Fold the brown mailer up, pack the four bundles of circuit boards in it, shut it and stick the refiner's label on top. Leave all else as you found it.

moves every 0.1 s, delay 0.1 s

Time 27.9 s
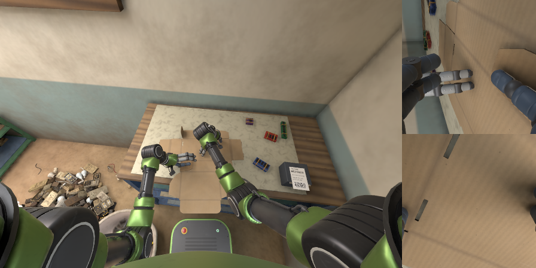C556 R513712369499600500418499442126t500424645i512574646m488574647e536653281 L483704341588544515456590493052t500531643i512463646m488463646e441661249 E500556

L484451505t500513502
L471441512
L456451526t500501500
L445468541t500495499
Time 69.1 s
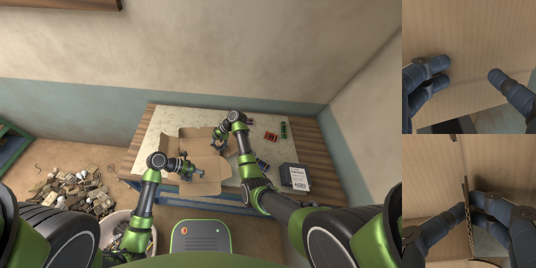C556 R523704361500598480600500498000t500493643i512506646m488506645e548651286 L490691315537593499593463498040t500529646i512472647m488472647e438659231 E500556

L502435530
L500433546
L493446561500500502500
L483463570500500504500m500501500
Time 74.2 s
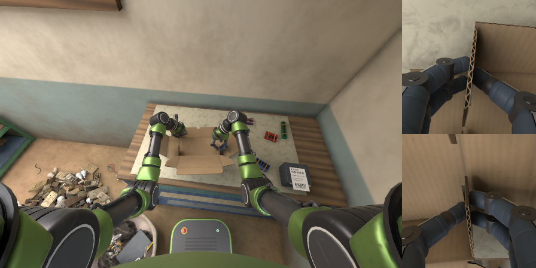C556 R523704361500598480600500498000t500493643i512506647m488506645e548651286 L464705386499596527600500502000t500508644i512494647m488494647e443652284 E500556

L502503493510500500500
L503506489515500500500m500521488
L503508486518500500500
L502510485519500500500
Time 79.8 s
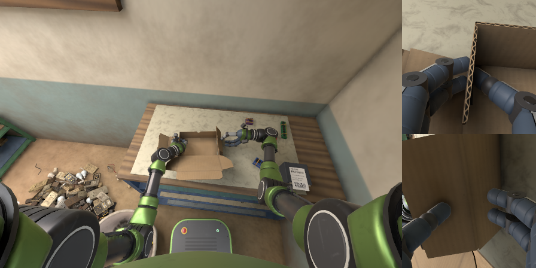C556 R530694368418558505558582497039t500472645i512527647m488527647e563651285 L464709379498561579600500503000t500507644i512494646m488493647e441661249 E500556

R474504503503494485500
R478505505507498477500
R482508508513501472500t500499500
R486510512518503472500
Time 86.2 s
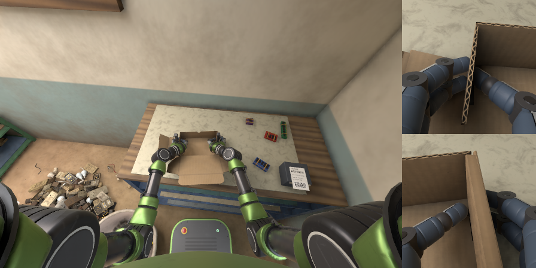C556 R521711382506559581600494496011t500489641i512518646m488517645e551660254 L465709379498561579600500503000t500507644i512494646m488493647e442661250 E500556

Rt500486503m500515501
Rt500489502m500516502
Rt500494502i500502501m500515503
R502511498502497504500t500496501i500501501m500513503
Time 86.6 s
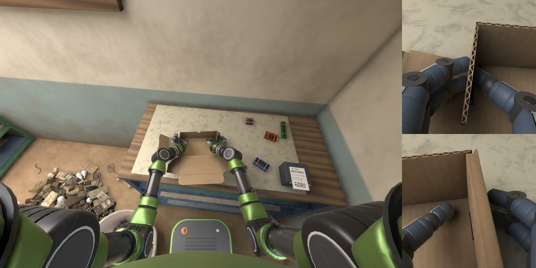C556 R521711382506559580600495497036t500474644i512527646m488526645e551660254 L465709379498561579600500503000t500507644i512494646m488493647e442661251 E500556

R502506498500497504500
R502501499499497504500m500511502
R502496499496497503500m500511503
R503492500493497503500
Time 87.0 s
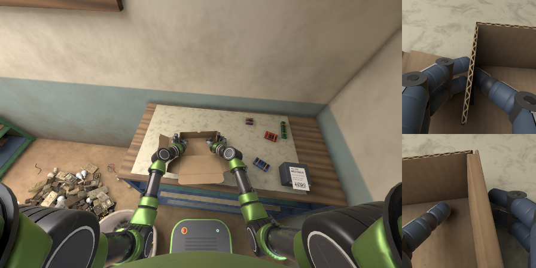C556 R521710381504560580600496498040t500471645i512528647m488530646e551660254 L465709379498561579600500503000t500507644i512494646m488493647e442661250 E500556

R503489501491498502500
R502490501490498501500m500495499
R501494501493499501500m500491499
Rm500491499 L501510498
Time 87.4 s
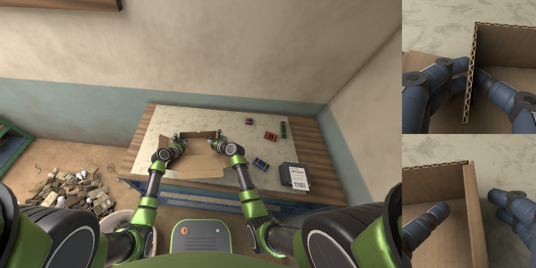C556 R521708381502568573600497500043t500471645i512528647m488535648e550660255 L464709379498561579600500503000t500507644i512494646m488493647e441661249 E500556

hold
Rm500497499
hold
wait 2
R499501500
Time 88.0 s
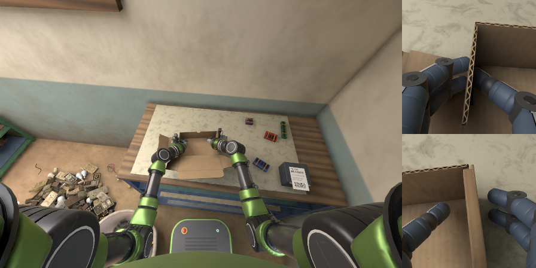C556 R521707381501569572600498500039t500471645i512528647m488528646e550660256 L464709378498561579600500503000t500507644i512494646m488493647e441661249 E500556

R499501499
hold
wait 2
R500484500493497502500
R499468498486494505500
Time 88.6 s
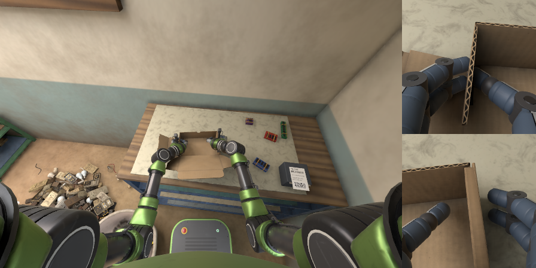C556 R521707381501569572600498500039t500471645i512528647m488528646e550660256 L464709378498561579600500503000t500507644i512494646m488493647e441661249 E500556

R500456494477493507500
R500456489470493509500
R497467485466494512500
R492478483464494516500
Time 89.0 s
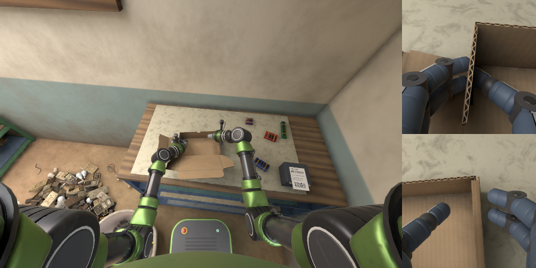C556 R520695378490585552599508507039t500471645i512528647m488528646e550659263 L464709378498561579600500503000t500507644i512494646m488493647e441661249 E500556

R490485483466494518500
R489487484468494519500
R492491486472494518500
R494498488476494516500
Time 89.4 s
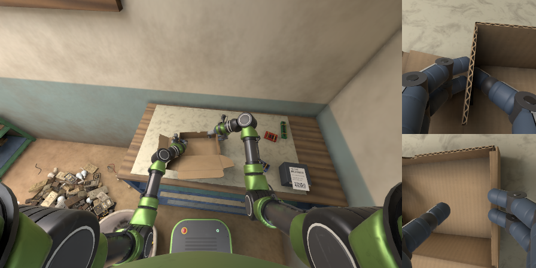C556 R516690372469594517595530506039t500471645i512528647m488528646e551656277 L464709378498561579600500503000t500507644i512494646m488493647e441661249 E500556

R497508492484496511500
R499515495491498506500
R500519498
R500520499
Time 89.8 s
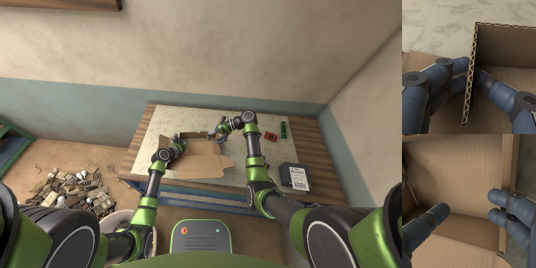C556 R515692368458591499590542504039t500471645i512527647m488527646e552653284 L464709378498561579600500503000t500507644i512494646m488493647e441661249 E500556

R500520499
Ri500506501m500506502
R499510499i500509502m500509503
R498500499i500512503m500512504
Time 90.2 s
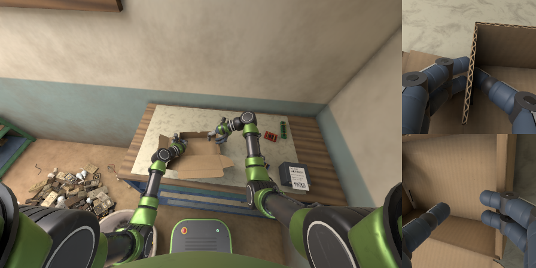C556 R516694370458591499591542504031t500471645i512519644m488519643e552653285 L464709379498561579600500503000t500507644i512494646m488493647e441661250 E500556

R498491499i500514504m500514505
R499482499i500514503m500514504
R500473499i500512502m500512502
R501468500i500504500m500505500
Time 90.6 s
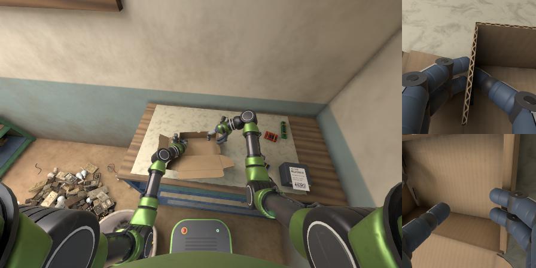C556 R515690368458591498591542504043t500471645i512532647m488532648e552653284 L464709378498561579600500503000t500507644i512494646m488493647e441661249 E500556

R500475500i500496499m500496499
Ri500494499m500494499
Ri500495499m500494499
Ri500497500
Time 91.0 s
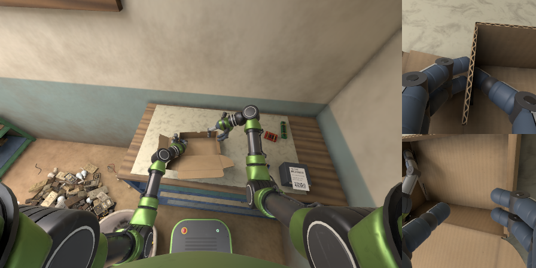C556 R515683368458591498591542504042t500471645i512530647m488530647e552652285 L464709378498561579600500503000t500507644i512494646m488493647e441661249 E500556

hold
hold
R489506498499499489500 Lt500488494i500511495m500511495
R478512497499499477500 Lt500501500i500501500m500501500
R466517497500500467500 Lt500501500i500499500m500499500
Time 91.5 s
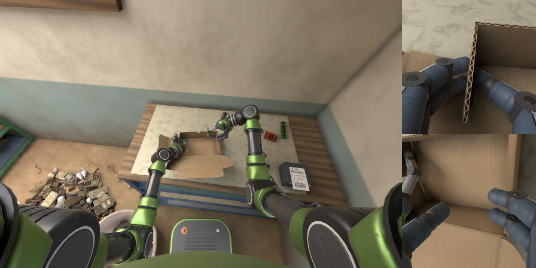C556 R515683368459591498591541504040t500471645i512528647m488528647e552652285 L464709378498561579600500503000t500508644i512494646m488493647e441661249 E500556

R463522498503501465500 Lt500502500i500498500m500497500
R467536498503502473500 Lt500502500i500497500m500495501
R475550498503501484500 L501509497t500508500i500490500m500489501
R485556498 L504507494t500519500i500482500m500477501
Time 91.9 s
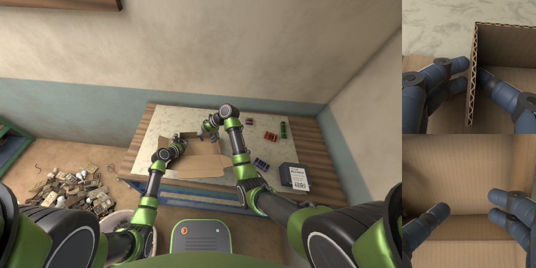C556 R505691368494600499600506503040t500471645i512528647m488528647e543651286 L464710378498561579600500503002t500511644i512492646m488493645e441661249 E500556

R493552499 L507502492499500499500t500518501i500483500m500472501
R498542499 L506489492494501499500t500510501m500471502
R499532498 L503474495486501498500m500476501
R499520498 L500459500476502498500m500483501
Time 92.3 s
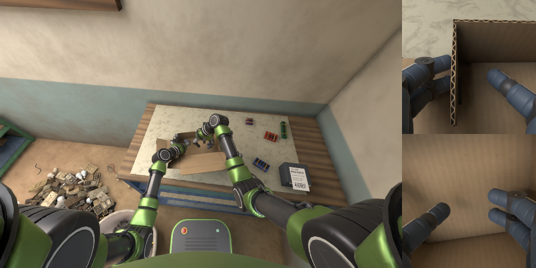C556 R501708367500600500600500503040t500471645i512528647m488528647e541652284 L466709376498564577600500502038t500529645i512474646m488473645e441660248 E500556

L496452501467501497500m500502501
L485457499462499494500m500511501
L472466496460497489500
L458473492463497481500m500508500
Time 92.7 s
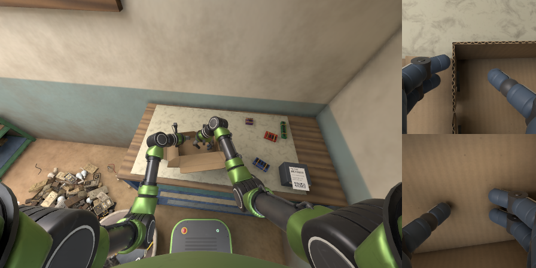C556 R501711368500600501600500503040t500472645i512529646m488529646e541652285 L465696376502584554600496501043t500529646i512472646m488465646e442660261 E500556

Rt500499501 L446476489466499474500
L434476484472501469500m500502500
L426479482477502467500
Ri500498501m500498501 L422497480487502465500
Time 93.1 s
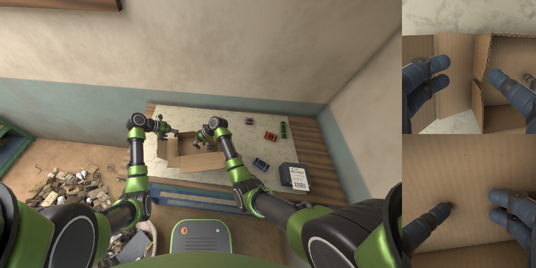C556 R500711368500600501600500503040t500472645i512529646m488529646e541652285 L450688372524595519596474508040t500529646i512472646m488472647e435655277 E500556

L424518480495500464500
Rt500498501 L440536483501497466500
Ri500498500 L458545488504496468500
L483545493505496473500
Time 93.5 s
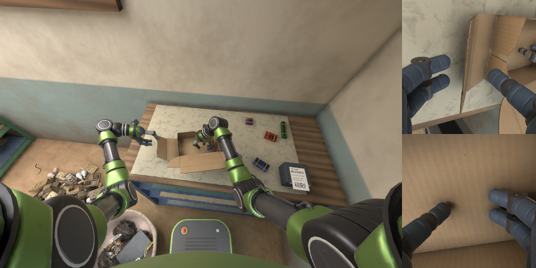C556 R501711368500600501600500503040t500472645i512528647m488528647e541652285 L427691366560579509578439512039t500529646i512472646m488472647e421651284 E500556

L504541497504499478500
L526529499503500486500
Rm500497500 L542515500
R501509498t500497501i500497500 L546500500
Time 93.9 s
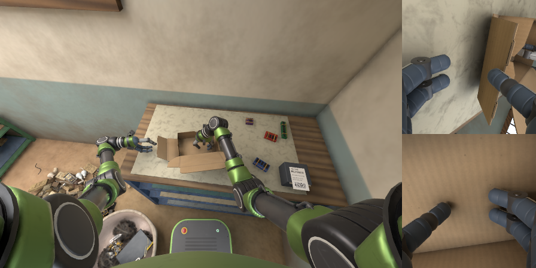C556 R501711368500600501600500503040t500472645i512529647m488529647e541652285 L426704365579559514558419510039t500529646i512472646m488472647e413644291 E500556

L541488500
L536480501
L535477501
L538478501500500499500t500501500
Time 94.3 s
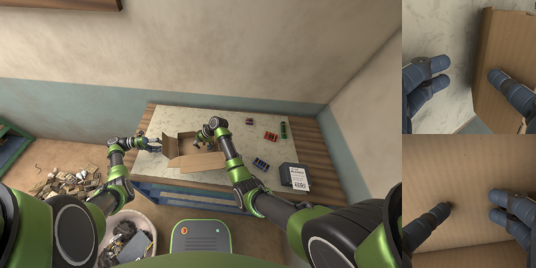C556 R501711368500600501600500503040t500472645i512528647m488528647e541652285 L439702365580558514557419509039t500528645i512472646m488472647e421650285 E500556

Rt500497501 L542480501
Rm500497500 L543485502500504499500
L542491503500509499500t500502500
Ri500497500 L538497504500511501500
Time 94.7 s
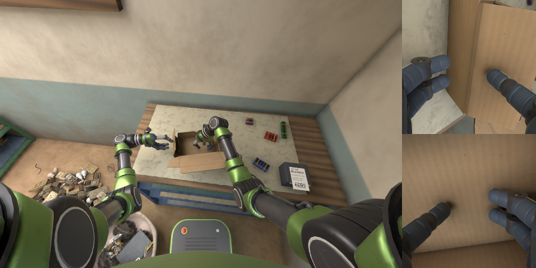C556 R501711368500600501600500503040t500472645i512528647m488528646e541652285 L452695365581558513557418509039t500528645i512472646m488472647e428654280 E500556

L533501504500511503500t500502500
Rt500497501m500496500 L527504504501507511500
L523505505504504521500
L519507508509500528500t500501501
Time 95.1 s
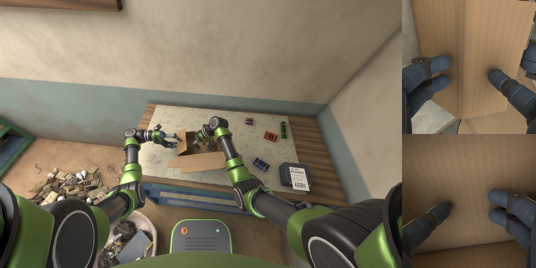C556 R501711368500600501600500503040t500471645i512528647m488528646e541652285 L463695366580561504561420502040t500529645i512472646m488472647e431652284 E500556

Rt500496501 L518510512514498529500t500499500i500501500m500501499
Rm500496501 L515513516519497526500t500495499i500506500m500506499
L510515519522496523500
Rt500495502m500499501 L506513516519497516500
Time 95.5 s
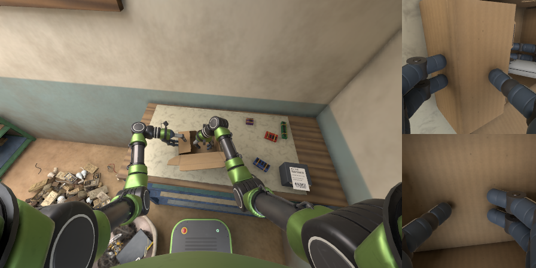C556 R501711368500600501600500503037t500472645i512527646m488526646e541652285 L468697370557581514582443494042t500529645i512469646m488471646e436655279 E500556

L503508511512498509500
Rt500495501
Rt500495501i500501500m500500501 L502502503
Ri500502500
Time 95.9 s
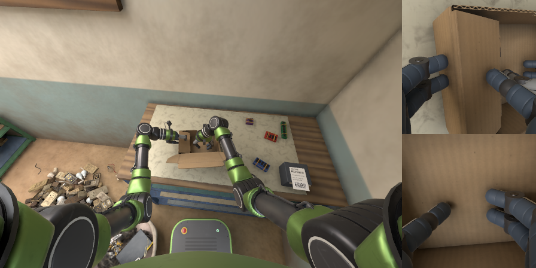C556 R501711368500600501600500503037t500472646i512525647m488526647e541652285 L468700373544585528590457489038t500527644i512471646m488472646e438656275 E500556

Rt500495501m500501501
Ri500502500 L501504504503499501500i500504499
Ri500502500m500502501 L497510511508496506500
Ri500502500 L493516517513493511500
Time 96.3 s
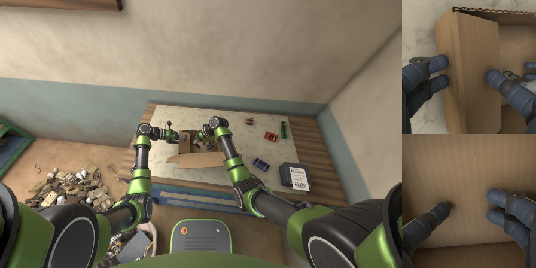C556 R501711368500600501600500503038t500471645i512527646m488526646e541652285 L468700374543585530590458489038t500527644i512471646m488472646e438657274 E500556

L492517517517491515500
Rt500495501m500503501 L492515513518491517500t500497500i500502500
Rt500495501 L494512508518490517500t500496500i500502500m500503500
Rm500504501 L495509505518490517500t500495499i500502500m500503500
